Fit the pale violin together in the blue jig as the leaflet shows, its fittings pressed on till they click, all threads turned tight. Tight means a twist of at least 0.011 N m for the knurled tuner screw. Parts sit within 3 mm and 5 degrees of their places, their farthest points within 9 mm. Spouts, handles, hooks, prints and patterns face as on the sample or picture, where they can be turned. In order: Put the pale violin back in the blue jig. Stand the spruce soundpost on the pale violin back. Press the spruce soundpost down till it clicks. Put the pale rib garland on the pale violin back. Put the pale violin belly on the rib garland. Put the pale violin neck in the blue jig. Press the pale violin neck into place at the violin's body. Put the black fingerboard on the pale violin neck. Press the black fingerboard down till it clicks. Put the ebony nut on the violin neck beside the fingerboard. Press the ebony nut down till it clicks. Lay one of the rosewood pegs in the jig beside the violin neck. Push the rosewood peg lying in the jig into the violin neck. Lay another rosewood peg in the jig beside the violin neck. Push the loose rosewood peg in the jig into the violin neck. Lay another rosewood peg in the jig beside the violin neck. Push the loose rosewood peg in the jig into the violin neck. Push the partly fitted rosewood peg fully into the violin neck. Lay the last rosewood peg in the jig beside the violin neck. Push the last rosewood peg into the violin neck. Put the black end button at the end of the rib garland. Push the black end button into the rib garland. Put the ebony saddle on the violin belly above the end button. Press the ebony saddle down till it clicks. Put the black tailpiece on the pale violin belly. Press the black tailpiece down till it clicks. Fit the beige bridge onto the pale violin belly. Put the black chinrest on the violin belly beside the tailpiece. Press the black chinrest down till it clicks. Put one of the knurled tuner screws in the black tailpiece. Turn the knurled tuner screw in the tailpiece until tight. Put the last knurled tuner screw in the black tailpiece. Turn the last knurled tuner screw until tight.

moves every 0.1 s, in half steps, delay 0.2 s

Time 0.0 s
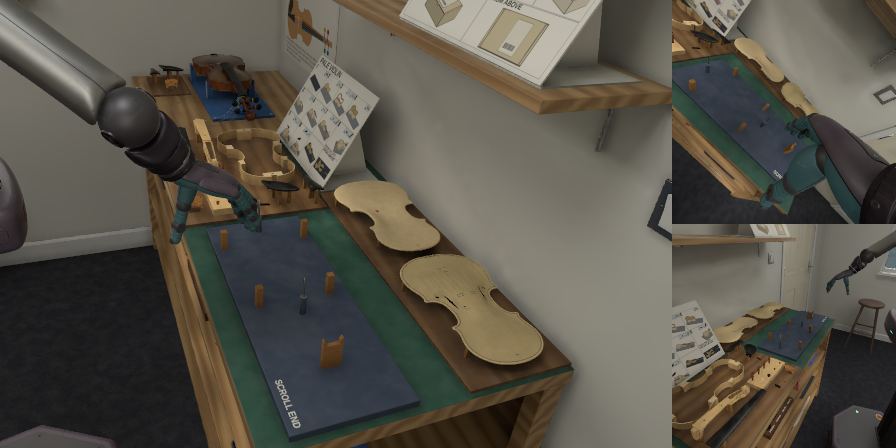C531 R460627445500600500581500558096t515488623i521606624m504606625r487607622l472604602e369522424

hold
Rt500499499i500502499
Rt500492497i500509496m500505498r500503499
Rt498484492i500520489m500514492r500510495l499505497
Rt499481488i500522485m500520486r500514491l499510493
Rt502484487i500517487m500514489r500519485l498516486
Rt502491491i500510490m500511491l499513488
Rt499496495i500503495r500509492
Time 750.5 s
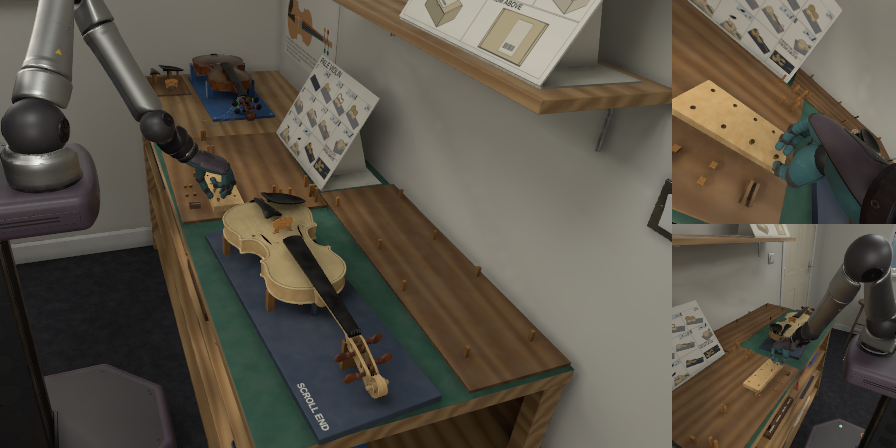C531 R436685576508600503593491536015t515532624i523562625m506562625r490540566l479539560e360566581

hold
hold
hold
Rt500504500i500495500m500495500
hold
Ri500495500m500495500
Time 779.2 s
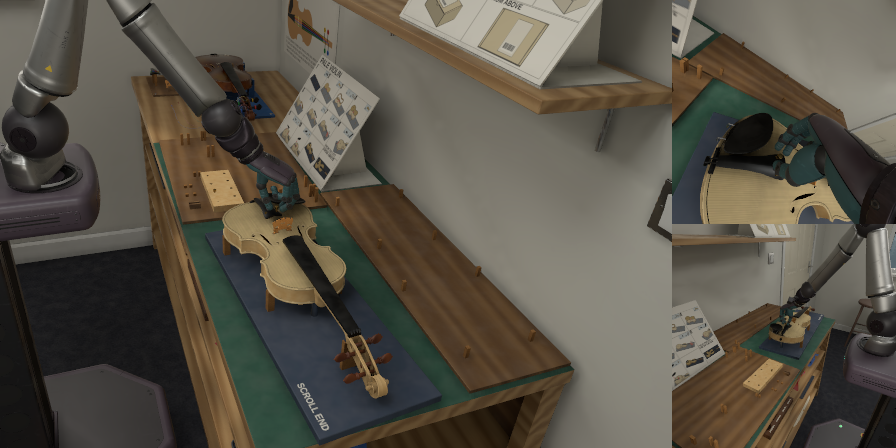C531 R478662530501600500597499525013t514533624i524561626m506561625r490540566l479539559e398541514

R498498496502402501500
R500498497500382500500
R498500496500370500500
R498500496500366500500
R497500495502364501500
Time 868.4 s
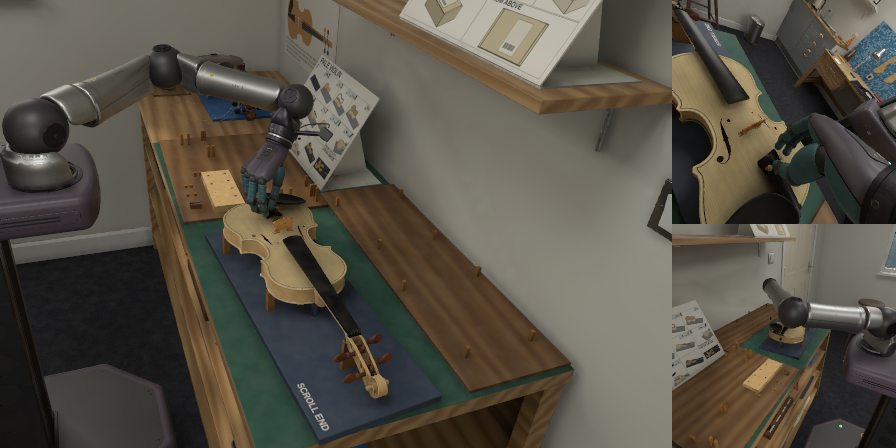C531 R473663527501600500445500416014t516532625i524562626m507561625r490541565l478540559e405609589

Rt501499500
hold
Rt500499500r500500501
hold
Rt499500500
Rt499500501
R498492499t499500501
R497478497t499498500i500502499m500502500
R495460493500494500500t499487500i500514500m500514500
R489444488500484500500t499477500i500523500m500523500
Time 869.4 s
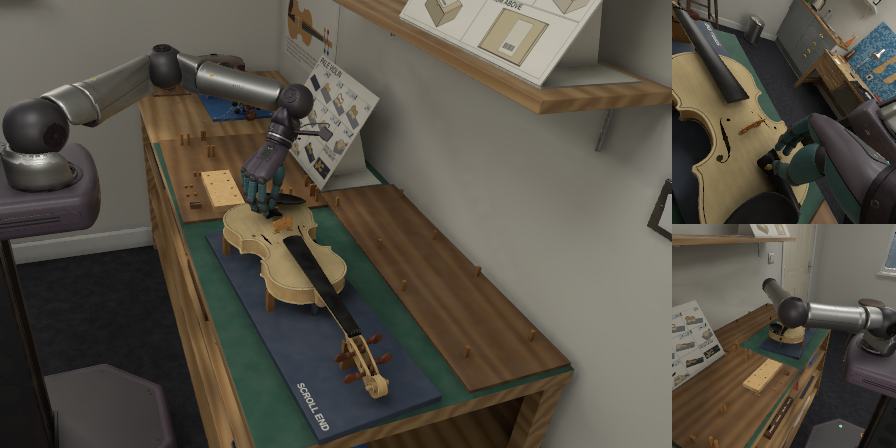C531 R473662527501600500446500416014t516532625i524561625m507561625r490541566l479539560e405608589

R482438481500472500500
R473440473500462500500
R468448469500454500500
R465454467500450500500i500501500
R465460467499450502500e440462514
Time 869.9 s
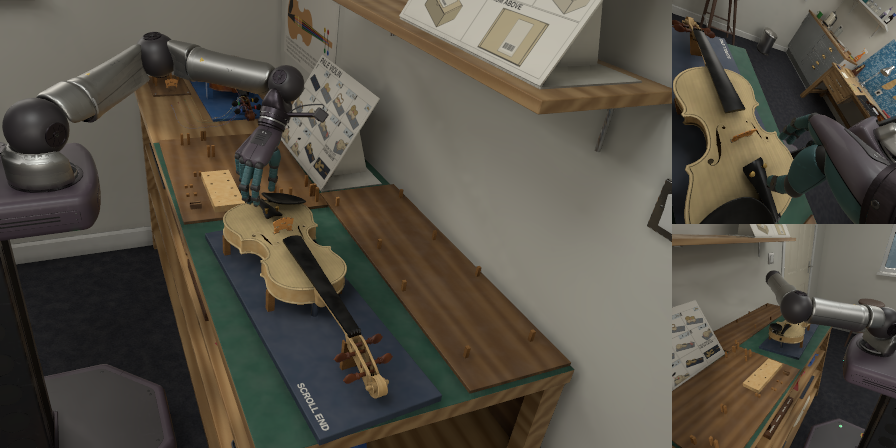C531 R470651524501600500462500407060t515509625i524584625m507584625r490541566l479539560e398601591

R465466467499450502500t500499500i500502500m500502500e439464512
R464474466499448502500t500487500i500514500m500513500e440462508
R464478466500448500500t500479498i500521499m500522500e438456504
R464482466500448500500
R465484467500448500500
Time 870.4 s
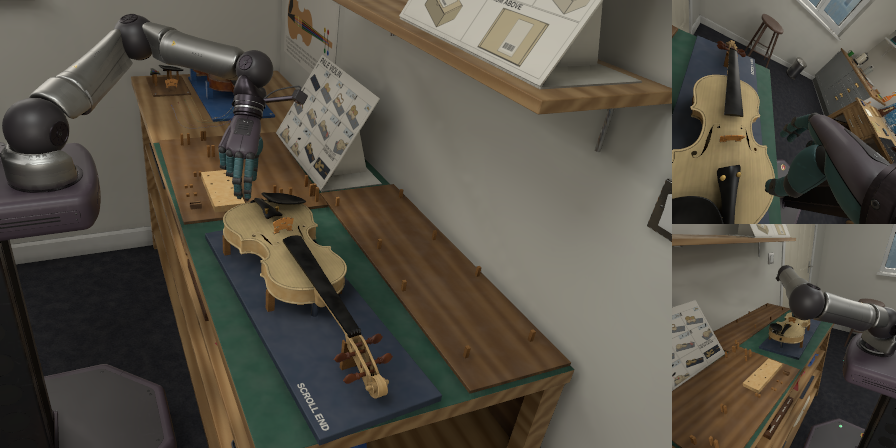C531 R463644518500600500497500400086t515497625i524598626m507597626r490541566l479539560e386592593

R465484467498448499500
R465486467498448499500
R464486466498450499500
R464486466500450500500
R465486464500450500500
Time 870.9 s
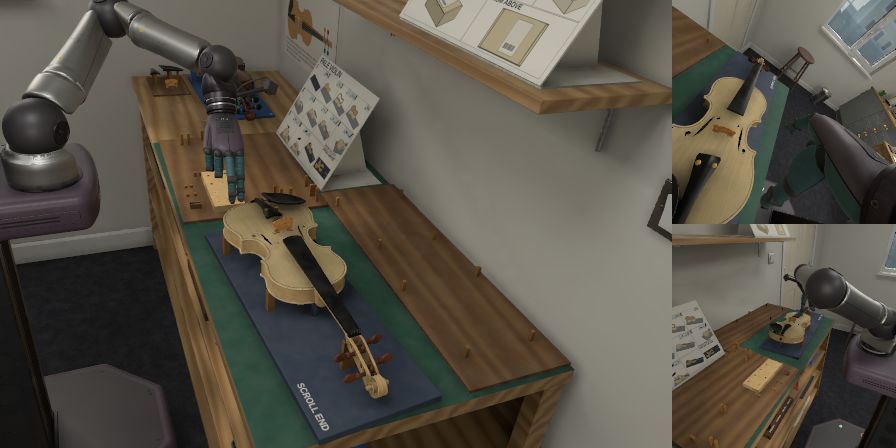C531 R456641512500600500533500405096t515488623i524606624m507607625r490541566l479539560e374579590

R466486465500448500500
R465484467500448500500
R465486467500448500500
R467488468500452500500
R471490472500460500500
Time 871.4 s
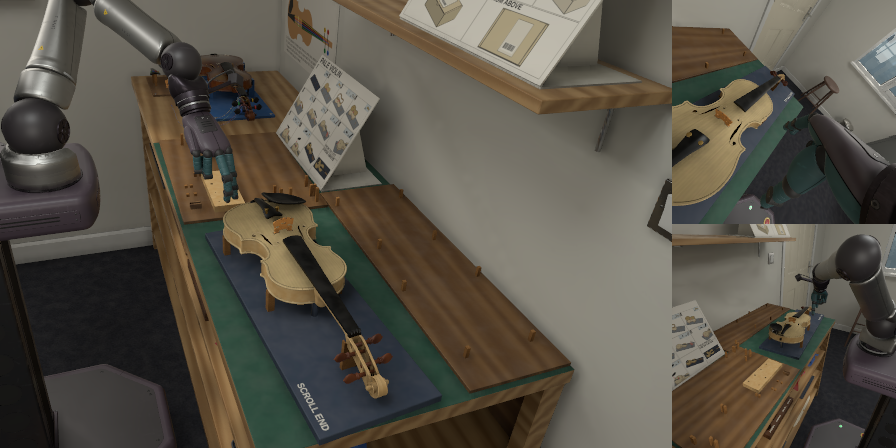C531 R449638505500600500564500423096t515488623i524605624m507607625r490541566l479539560e363560576

R479494478500470500500
hold
hold
hold
hold
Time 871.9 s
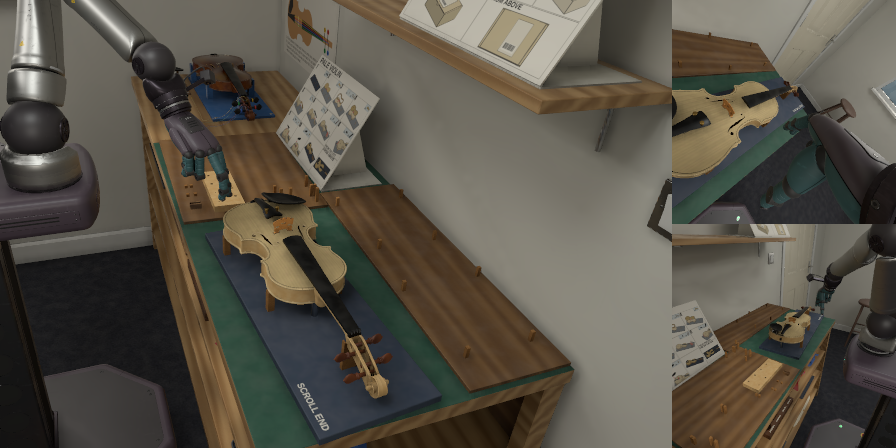C531 R445637502500600500578500437096t515488623i524605624m507607625r490541566l479539560e357549563

hold
hold
hold
hold
hold
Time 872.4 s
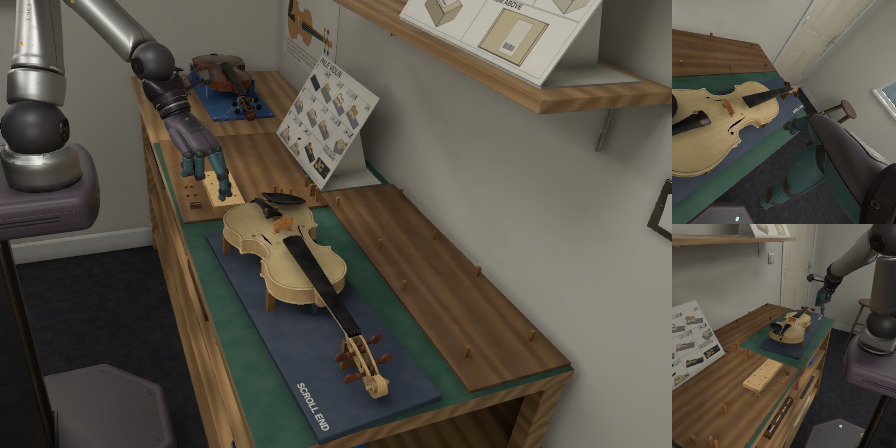C531 R445637502500600500578500437096t515488623i524605624m507607625r490541566l479539560e356549563

hold
hold
hold
hold
hold
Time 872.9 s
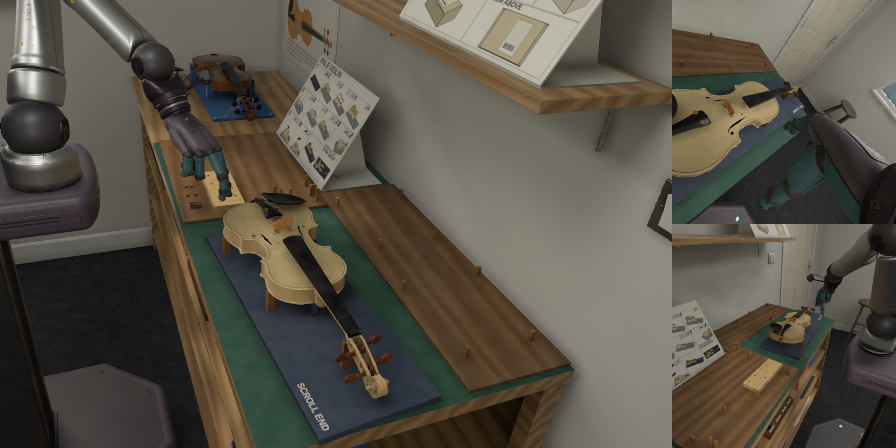C531 R445637502500600500578500437096t515488623i524605624m507607625r490541566l479539560e356549563

done
